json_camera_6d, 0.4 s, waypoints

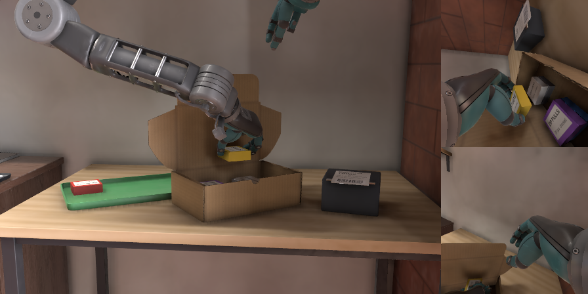R 118 -235 1030, -33 83 45, 2 -47 88, 30, tips 15 24 124, 24 69 125, 6 69 125, -10 40 66. L 35 7 1075, -26 59 77, -93 7 -36, 49, tips 15 -13 124, 24 -76 125, 6 -77 125, -10 -43 56. Base. Camera 1095, 0 -99 -17
{"right": {"position": [0.118, -0.235, 1.030], "rotation": [-0.943, -0.302, -0.139, 0.021, -0.473, 0.881], "gripper": 0.030, "thumb": [0.015, 0.024, 0.124], "index": [0.024, 0.069, 0.125], "middle": [0.006, 0.069, 0.125], "ring": [-0.010, 0.040, 0.066]}, "left": {"position": [0.035, 0.007, 1.075], "rotation": [0.267, 0.807, -0.526, -0.929, 0.070, -0.363], "gripper": 0.049, "thumb": [0.015, -0.013, 0.124], "index": [0.024, -0.076, 0.125], "middle": [0.006, -0.077, 0.125], "ring": [-0.010, -0.043, 0.056]}, "base": [0.000, 0.000, 0.000]}

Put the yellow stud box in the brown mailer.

{"right": {"position": [0.118, -0.235, 1.031], "rotation": [-0.943, -0.302, -0.140, 0.021, -0.474, 0.880], "gripper": 0.030, "thumb": [0.015, 0.024, 0.124], "index": [0.024, 0.069, 0.125], "middle": [0.006, 0.068, 0.125], "ring": [-0.010, 0.040, 0.066]}, "left": {"position": [0.064, 0.010, 1.096], "rotation": [0.347, 0.808, -0.476, -0.869, 0.085, -0.488], "gripper": 0.034, "thumb": [0.017, -0.036, 0.120], "index": [0.023, -0.065, 0.123], "middle": [0.006, -0.066, 0.122], "ring": [-0.010, -0.043, 0.056]}, "base": [0.000, 0.000, 0.000]}
